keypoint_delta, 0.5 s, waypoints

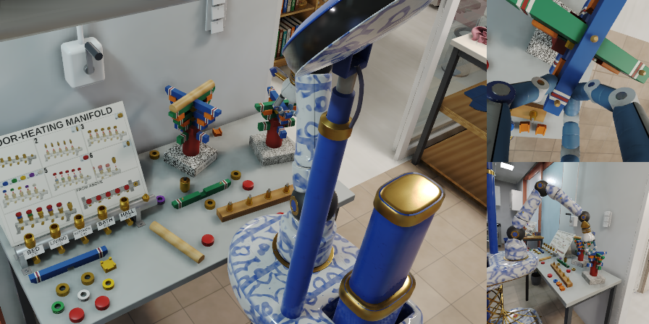R 233 1009 1464, -6 96 29, 93 -5 35, 10, tips 0 -20 145, 5 8 142, -5 8 143. Base. Camera 1964, 6 64 76, 100 -9 0

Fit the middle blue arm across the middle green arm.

R512504505468497487498502499t500532480i474480472m528479471 B500500500
